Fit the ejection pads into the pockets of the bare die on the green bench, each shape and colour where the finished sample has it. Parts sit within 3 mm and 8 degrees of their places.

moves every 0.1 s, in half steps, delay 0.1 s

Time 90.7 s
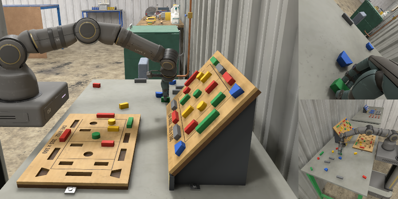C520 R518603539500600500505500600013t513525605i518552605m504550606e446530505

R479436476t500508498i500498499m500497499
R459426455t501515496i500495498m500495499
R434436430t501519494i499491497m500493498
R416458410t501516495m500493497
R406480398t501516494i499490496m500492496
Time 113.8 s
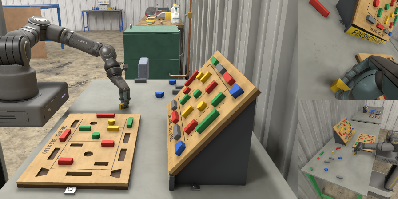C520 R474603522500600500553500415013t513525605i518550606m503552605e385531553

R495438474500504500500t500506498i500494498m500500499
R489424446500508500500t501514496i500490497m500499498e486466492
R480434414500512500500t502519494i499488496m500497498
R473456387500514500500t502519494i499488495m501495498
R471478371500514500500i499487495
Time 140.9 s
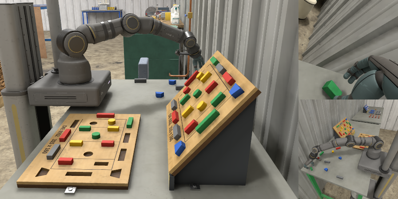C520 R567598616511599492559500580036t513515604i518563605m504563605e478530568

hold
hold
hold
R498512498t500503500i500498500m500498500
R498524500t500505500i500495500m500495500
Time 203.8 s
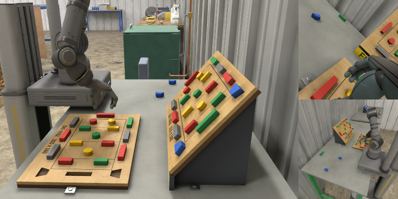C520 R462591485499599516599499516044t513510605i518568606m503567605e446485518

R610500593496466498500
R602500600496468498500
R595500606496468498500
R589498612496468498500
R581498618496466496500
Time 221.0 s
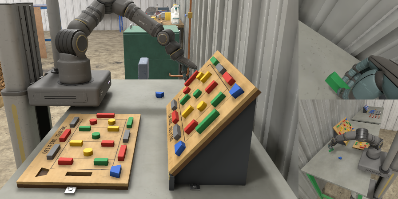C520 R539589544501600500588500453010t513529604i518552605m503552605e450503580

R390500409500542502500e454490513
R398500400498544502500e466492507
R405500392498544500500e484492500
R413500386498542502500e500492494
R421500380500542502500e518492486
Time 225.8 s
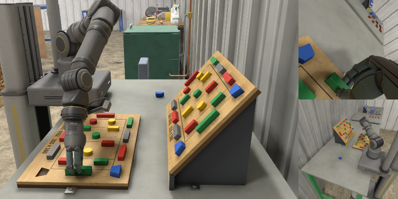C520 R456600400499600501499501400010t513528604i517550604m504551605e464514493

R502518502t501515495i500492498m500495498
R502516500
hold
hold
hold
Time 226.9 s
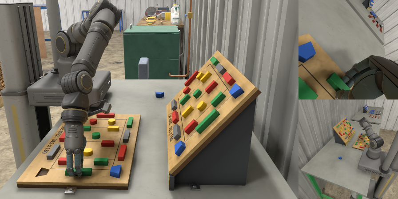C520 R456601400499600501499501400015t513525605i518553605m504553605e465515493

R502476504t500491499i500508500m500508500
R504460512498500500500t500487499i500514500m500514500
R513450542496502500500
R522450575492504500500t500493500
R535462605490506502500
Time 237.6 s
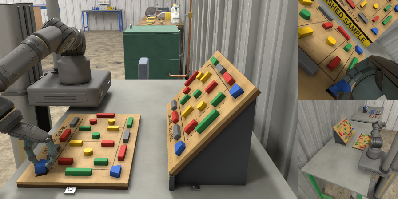C520 R433598403502600501600498495018t512524604i517555605m504555604e429529472

R502512500
R502514502e506514496
R502518502
R502518502
R502518502t502514497
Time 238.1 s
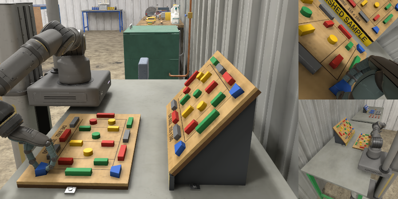C520 R433600403503600501600498495018t512524604i517555605m504555604e430531472

hold
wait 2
R502504500t502511497i500494498m500497499
R502498500t501504499i500498500m500499500
R502496500t500499500i500501500m500501500
Rt500499500i500501500m500501500
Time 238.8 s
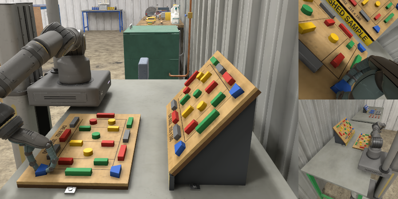C520 R433601403502600501600498495019t512523604i517555605m504556604e430532471

R502494500t500499500i500502500m500502500
R502490500t500498500i500502500m500502500
R502476502t500494500i500506500m500506500
R502460506t501487499i500512500m500511500
R500434516t501484500i500516501m500516501
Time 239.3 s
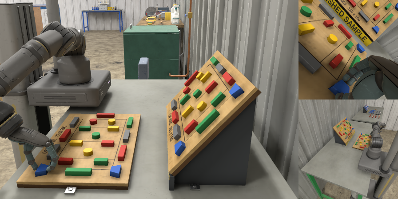C520 R433599403502600501600498495029t512518604i517560605m504561605e430530472

R499414528t501487500i500513500
R497402550
R496402570
R496412586i500501500
R496426590e533412561
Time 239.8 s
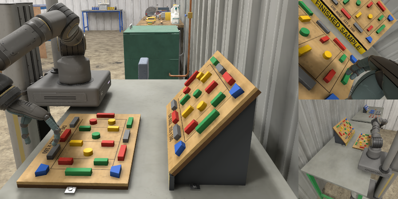C520 R432581412502600501600498495059t513504604i518575605m504575606e436511480

R496446580e527432553
R497464562
R499480538
hold
hold
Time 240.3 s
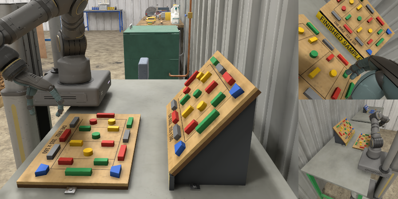C520 R432572425503600501600497495059t513503604i518576605m504575606e440501488

hold
hold
hold
hold
hold
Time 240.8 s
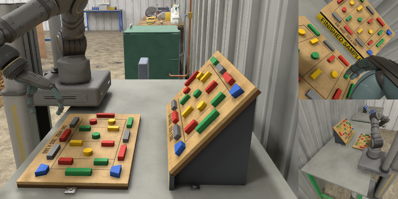C520 R431572426502600501600498495059t513503604i518576605m504575606e440501488

hold
hold
hold
hold
hold
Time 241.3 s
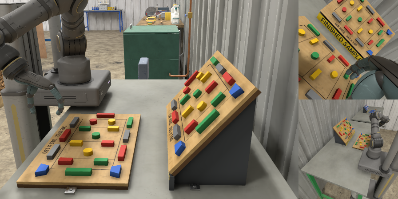C520 R431572426502600501600498495059t513503604i518576605m504575606e440501488

done
